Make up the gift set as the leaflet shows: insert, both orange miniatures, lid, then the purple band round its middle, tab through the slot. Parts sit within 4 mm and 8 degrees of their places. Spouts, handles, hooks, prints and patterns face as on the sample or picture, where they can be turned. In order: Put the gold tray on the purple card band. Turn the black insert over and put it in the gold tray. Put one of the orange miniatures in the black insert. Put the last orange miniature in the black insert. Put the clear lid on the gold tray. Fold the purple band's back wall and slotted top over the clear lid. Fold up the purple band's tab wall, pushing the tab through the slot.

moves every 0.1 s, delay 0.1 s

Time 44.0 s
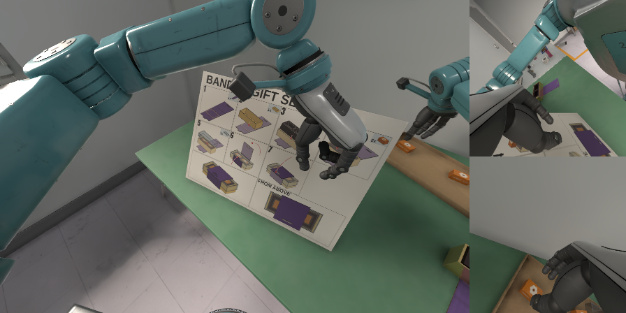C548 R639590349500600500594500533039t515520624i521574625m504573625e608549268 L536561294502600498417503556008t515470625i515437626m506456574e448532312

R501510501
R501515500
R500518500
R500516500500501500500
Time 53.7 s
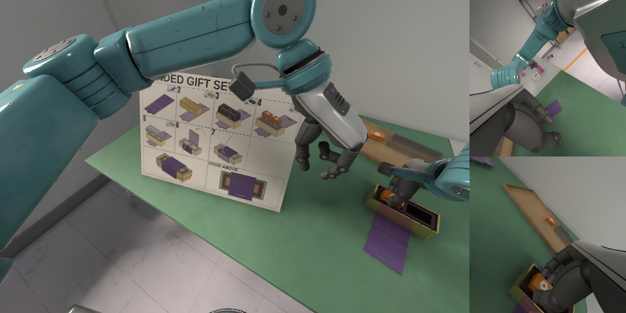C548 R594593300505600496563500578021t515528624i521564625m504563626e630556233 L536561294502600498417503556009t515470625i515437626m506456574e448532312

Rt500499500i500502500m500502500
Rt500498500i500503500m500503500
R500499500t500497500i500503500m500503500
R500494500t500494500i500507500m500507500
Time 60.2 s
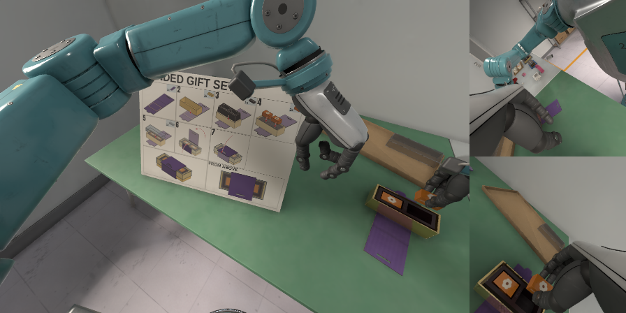C548 R605585293501600501565499576022t515526624i522562625m504563625e634548218 L536561294502600498417503556009t515470625i515437626m506456574e448531312

R499510496
hold
hold
hold
R500501500499502500500
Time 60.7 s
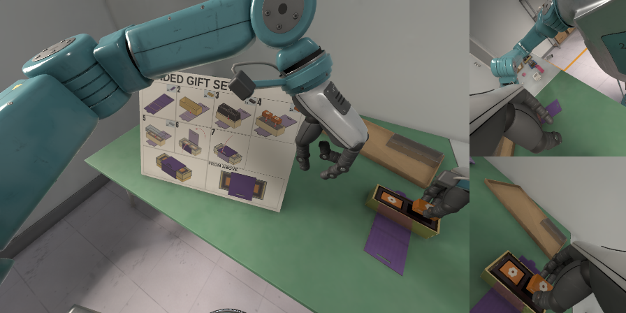C548 R604588291500600499565500576022t515526624i522562625m504563625e634548215 L536561294502600498417503556009t515470625i515437626m506456574e448531312

R499503500498504498500
R499504500497505498500
R500505501
R500506500
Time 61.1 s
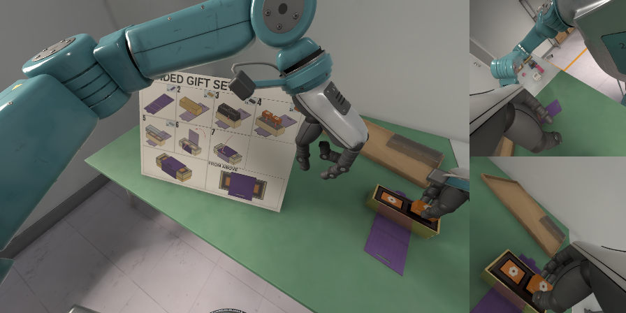C548 R604589291502600497569501573022t515526624i522562625m504563625e634550219 L536561294502600498417503556009t515470625i515437626m506456574e448531312

R500506500
R500506500
R500505500
R500504500
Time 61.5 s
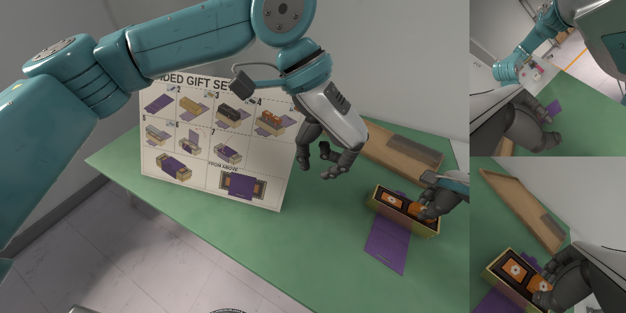C548 R604592291502600496569502572022t515526624i522562625m504563625e634551219 L536561294502600498417503556009t515470625i515437626m506456574e448531312

hold
hold
hold
R500500500t501502500i500499500
R500501500t501500500i500499500
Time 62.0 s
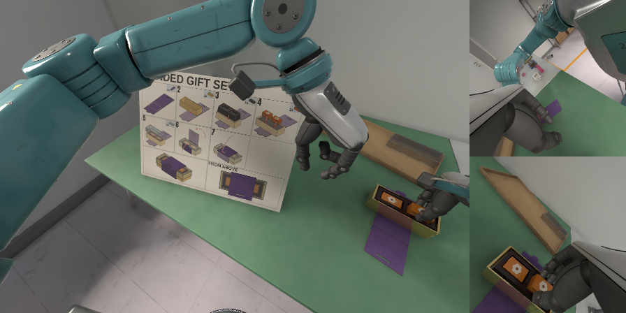C548 R604593291502600496569501572022t515526624i522562625m504563625e634551219 L536561294502600498417503556009t515470625i515437626m506456574e448531312

Rt500499500i500501500m500501500
Rt500498500i500502500m500502500
Rt500498500i500503500m500503500
R500499500t500497500i500503500m500504500
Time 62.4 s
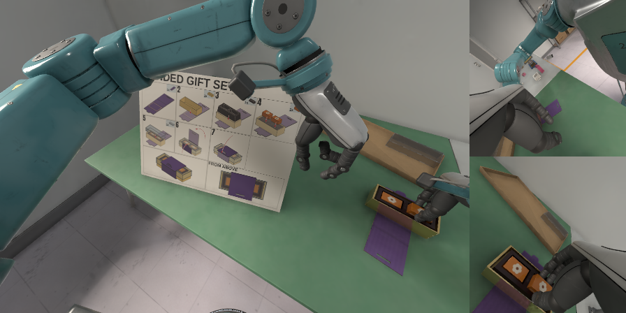C548 R604593291502600496569501572025t515524625i522563625m504565625e634551219 L536561294502600498417503556009t515470625i515437626m506456574e448531312

R500493500t500492500i500511500m500510500
R501485502t500488500i500515500m500514500
R508480512t500484500i500519500m500518500e500493507
R516480523t500485500i500517500m500516500
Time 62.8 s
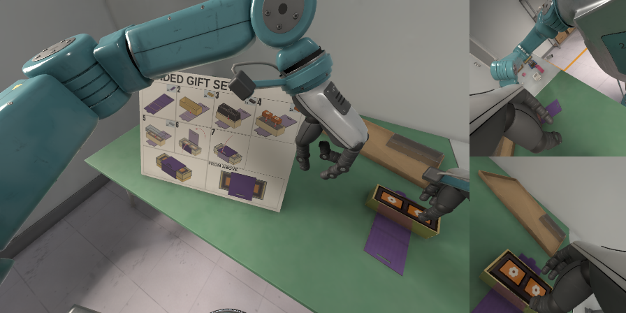C548 R605589292502600496569501572046t515515625i522576626m504576625e634550219 L536561294502600498417503556009t515470625i515437626m506456574e448531312

R524487535501501500500t500491500
R528495542
R531499545501502500500
R532500546502502500500
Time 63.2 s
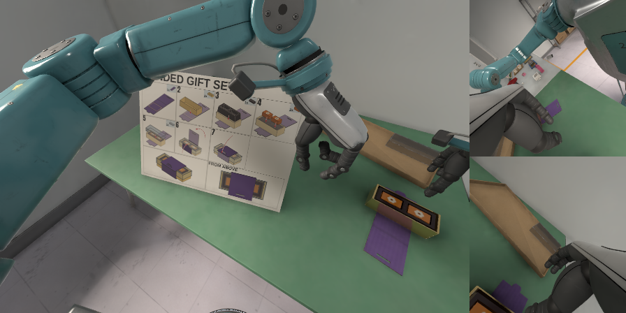C548 R615584307501600497570502571071t515504625i522589626m504589625e632550226 L536561294502600498417503556009t515470625i515437626m506456574e448531312

R532501547
R531502546502501500500
R531501546e486499533
R531502546502501500500e484496534
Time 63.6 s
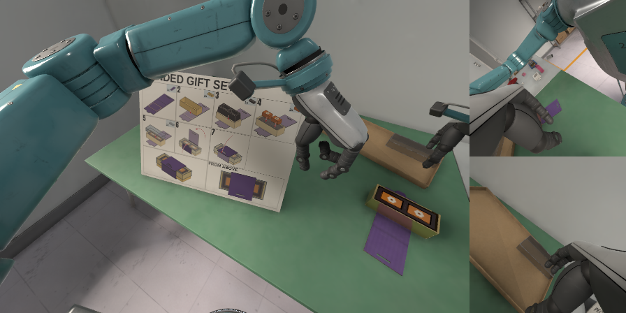C548 R628585326500600498572502570071t515504625i522590626m504589625e628553239 L536561294502600498417503556009t515470625i515437626m506456574e448531312

R530504544502501499500
R526509538502501499500
R518512526
R510513514501501499500
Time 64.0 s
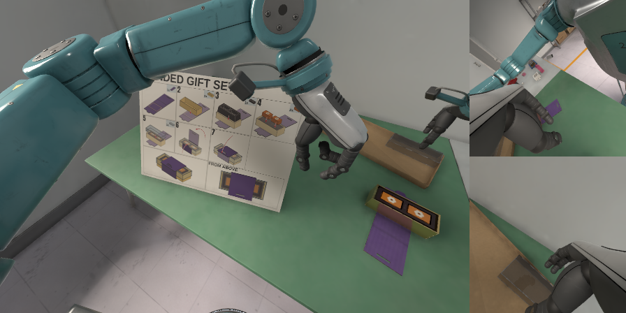C548 R640587343499600499573501569071t515504625i522590626m504589625e621551253 L536561294502600498417503556009t515470625i515437626m506456574e448531312

R504509506
hold
hold
hold
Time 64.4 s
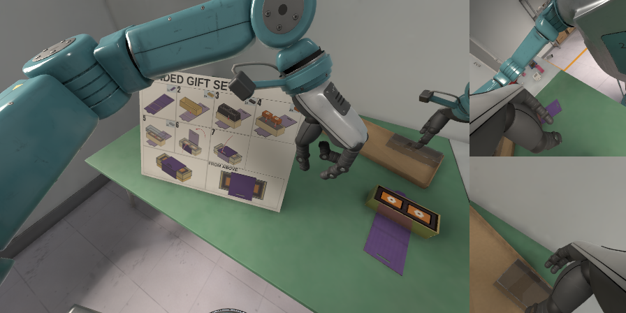C548 R642590346500600500573500568071t515504625i522590626m504589625e618552257 L536561294502600498417503556009t515470625i515437626m506456574e448531312

R500504499
R500508499
R500514499
R500517499
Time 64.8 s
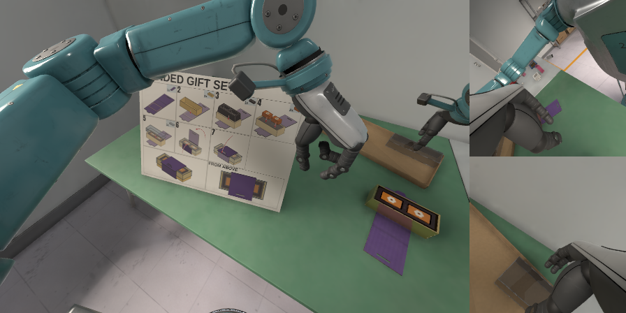C548 R642592345500600500573500568071t515504625i522590626m504589625e618553256 L536561294502600498417503556009t515470625i515437626m506456574e448532312

R500515499
R500511500
hold
hold
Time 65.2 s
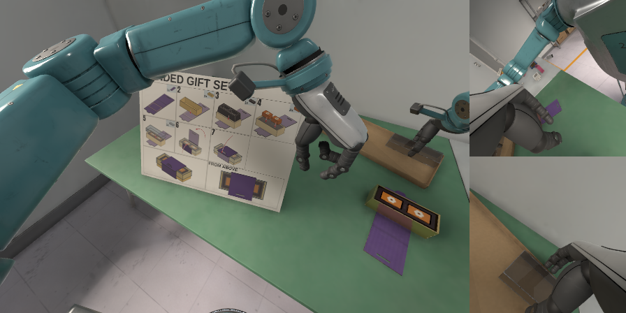C548 R642598345500600500573500568071t515504625i522590626m504589625e618556255 L536561294502600498417503556009t515470625i515437626m506456574e448531312

R500500500
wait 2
Rt500504500i499496500m500495500
hold
Ri500496500m500495500
Rt500504500i500496500m500495500
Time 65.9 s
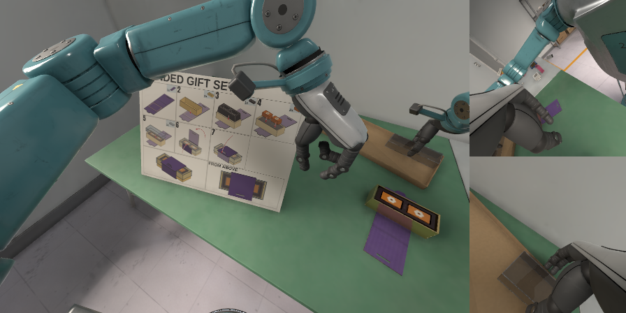C548 R642598345500600500573500568064t515507625i521586626m504586625e618556255 L536561294502600498417503556009t515470625i515437626m506456574e448532312

Ri500496500m500495500
Rt500504500i500495500m500495500
Rt500504500i500495500m500495500
Rt500504500i500495500m500495500
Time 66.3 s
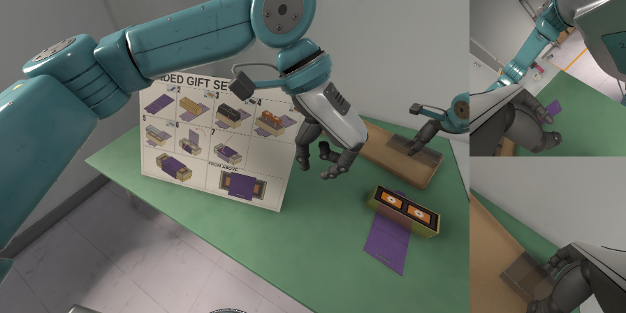C548 R642598345500600500573500568056t515510625i521582626m504581625e618556255 L536561294502600498417503556009t515470625i515437626m506456574e448532312

Rt500499500i500495500m500501500
Rt500502500i500499500m500500499
hold
Rt500504500m500498500
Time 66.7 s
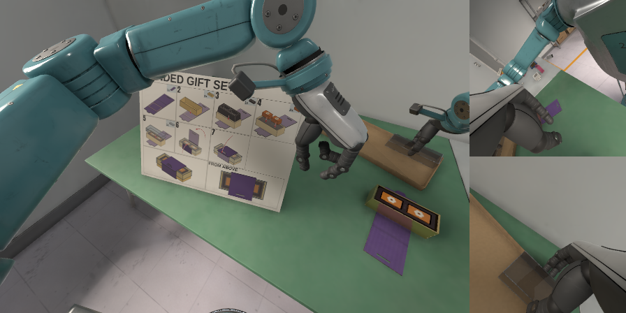C548 R642598345500600500573500568055t515510625i521579626m504580625e618556255 L536561294502600498417503556009t515470625i515437626m506456574e448531312

hold
Ri500499500
Ri500498500
R500499500
R500493500
R499484499
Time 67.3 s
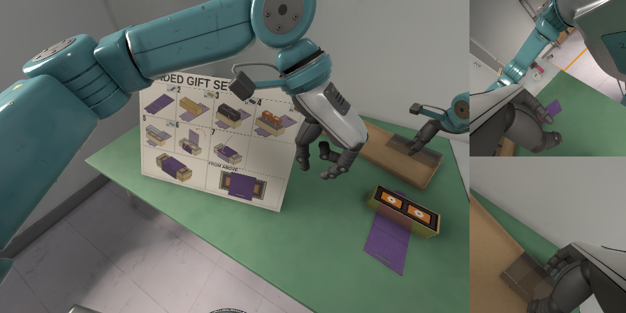C548 R642598345500600500573500568053t515511625i521579626m504579625e618556255 L536561294502600498417503556009t515470625i515437626m506456574e448531312

R494475493500499501500
R487471484499499501500
R477477473497498501500e516492479
R469485464496498502500e517494475
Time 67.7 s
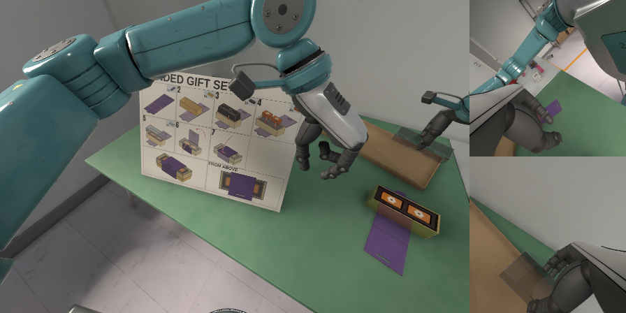C548 R638587341500600499572501569053t515511625i521579626m504579625e620553253 L536561294502600498417503556009t515470625i515437626m506456574e448531312

R465491459495497502500
R463493458495497502500
R463495458495497502500
R464494458495498503500
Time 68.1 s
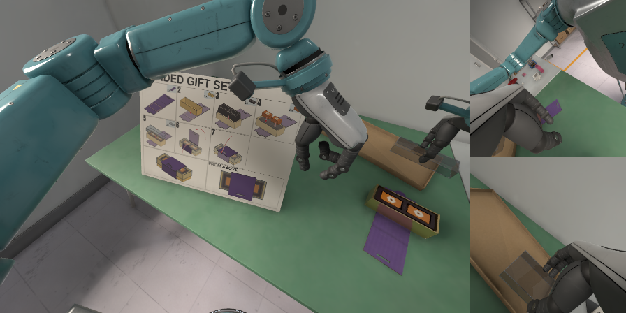C548 R623583324498600494569506572053t515511625i521579626m504579625e627552242 L536561294502600498417503556009t515470625i515437626m506456574e448532312

R464494458494498503500
R463495458494497503500
R465500461495497502500e505496488
R469505465495498502500
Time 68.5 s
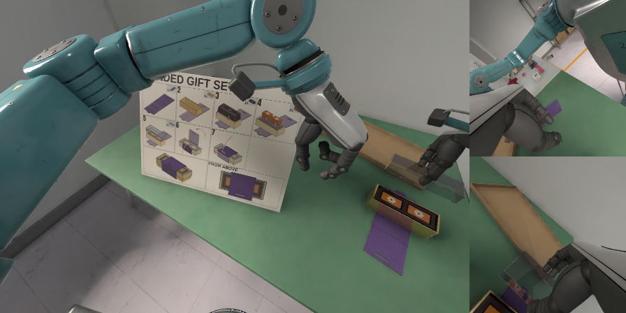C548 R607581306495599487566513574053t515511625i521579626m504579625e630551235 L536561294502600498417503556009t515470625i515437626m506456574e448532312

R479511476496499502500
R490514488
R497510496
hold
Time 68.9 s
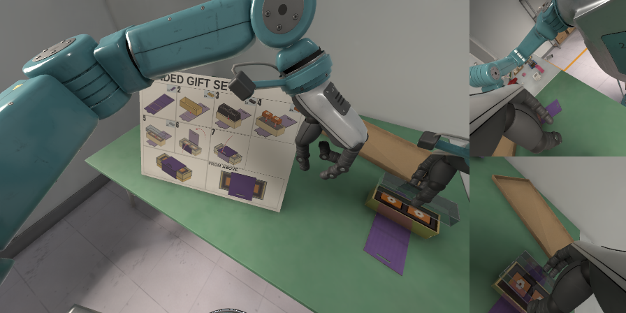C548 R600585297494598483565517574053t515511625i521579626m504579625e631551231 L536561294502600498417503556009t515470625i515437626m506456574e448531312

hold
R499501500
R499503500500498499500
R499505499500496498500
R499506499500496498500
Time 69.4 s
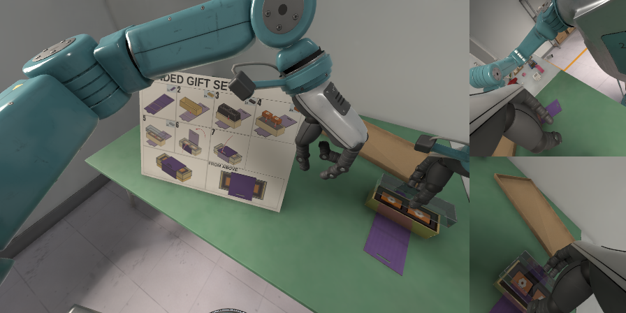C548 R600586297495598483564516575053t515511625i521579626m504579625e631551231 L536561294502600498417503556009t515470625i515437626m506456574e448531312

R500506499500497499500
R500505500
R501504500
R502503499
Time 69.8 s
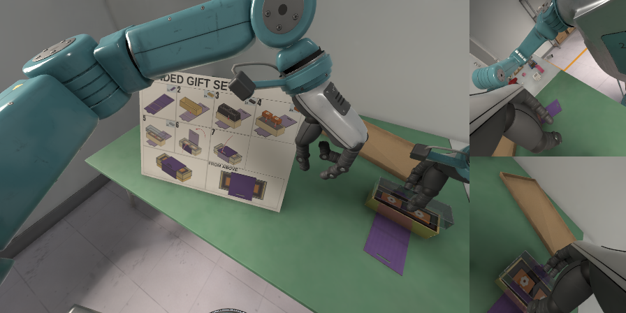C548 R600589297497598483561516578053t515511625i521579626m504579625e631552230 L536561294502600498417503556009t515470625i515437626m506456574e448531312

R503503497501501501500
R502503497503501503500
R500502497504501504500
R499502497503500502500
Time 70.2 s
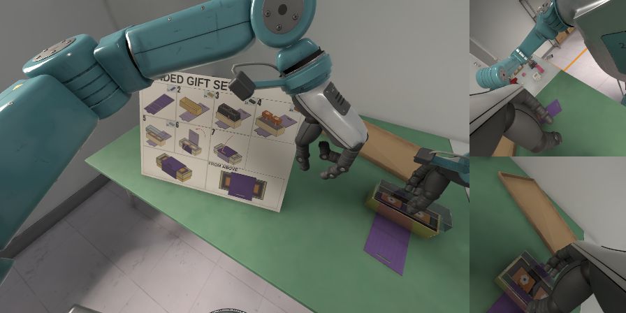C548 R600590296494599485561515577053t515511625i521579626m504579625e632552227 L536561294502600498417503556009t515470625i515437626m506456574e448532312

R497503497504500498500
R496504496508500493500
R496504496510500492500
R498505498507500495500
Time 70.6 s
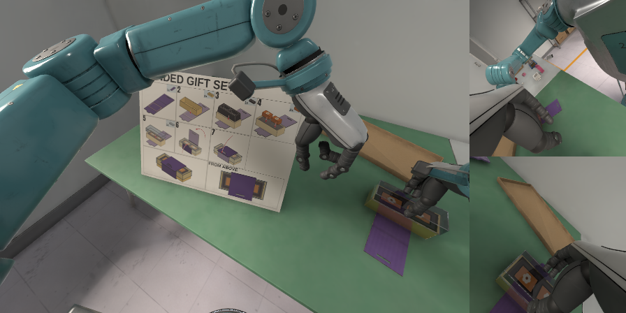C548 R599591295499600494562505578053t515511625i521579626m504579625e633552224 L536561294502600498417503556009t515470625i515437626m506456574e448531312

R499505500504500497500
R500506500
R500506499
R501505500
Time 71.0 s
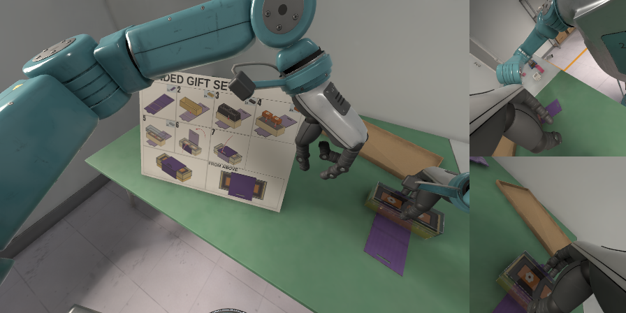C548 R599594295503600500562498578053t515511625i521579626m504579625e633553223 L536561294502600498417503556009t515470625i515437626m506456574e448531312

R500505500
R500504500
hold
hold
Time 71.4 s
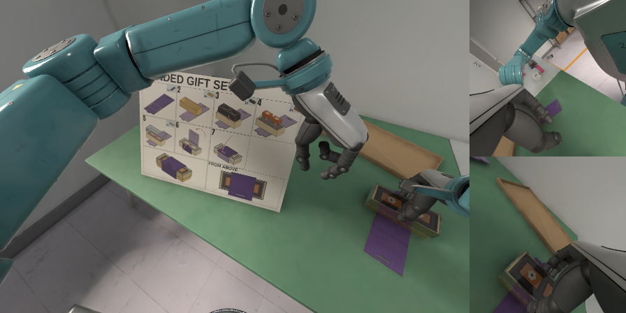C548 R599595295503600500562498578053t515511625i521579626m504579625e633554222 L536561294502600498417503556009t515470625i515437626m506456574e448531312

hold
Rt500502500i500499500
R500501500t500501500i500499500m500499500
Rt500499500i500501500m500501500
Rt500499500i500502500m500502500
Rt500498500i500503500m500503500
R500500500t500497500i500503500m500503500
R500496500i500503500m500503500
R500491500t500499500i500503500m500504500
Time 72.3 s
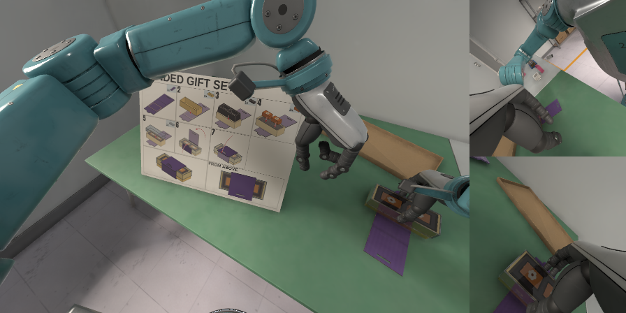C548 R599596295503600500562498578060t515508625i521583626m504582626e633554222 L536561294502600498417503556009t515470625i515437626m506456574e448531312

R500485500t500501500m500503500
R500481500
R500483500
R500488500
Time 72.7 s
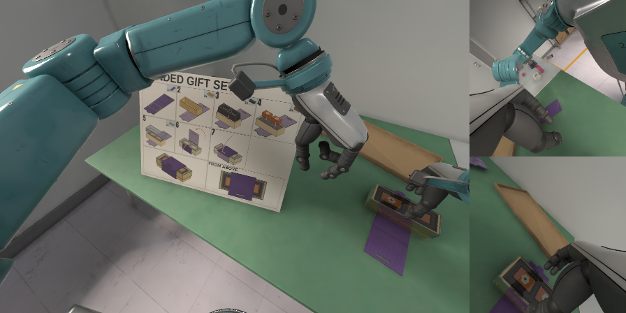C548 R599589295503600500562498578062t515508625i521585626m504585625e633552223 L536561294502600498417503556009t515470625i515437626m506456574e448531312

R500494500
hold
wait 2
Rt500498500i499503500m500495498
Rt500492500i498510500m500481490
